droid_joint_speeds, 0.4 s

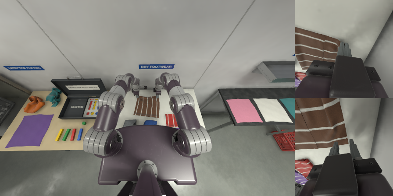R joints -10 84 4 59 0 34 -81, 547 -104 900, -2 0 -100, 100 2 -2, 36. L joints -10 77 18 50 0 37 97, 537 103 903, -5 1 -100, 100 -6 -5, 2. Torso joints 922. Base. Head 0 60. Camera 12 0 1781, 50 0 -87, 0 -100 0

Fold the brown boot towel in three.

[-0.01, 0.21, -0.04, -0.21, 0.00, 0.04, -0.03, 0.62, 0.00, 0.08, -0.04, -0.07, 0.00, 0.03, 0.00, 0.96, 0.000, 0.000, 0.000, 0.000, 0.00, 0.00]
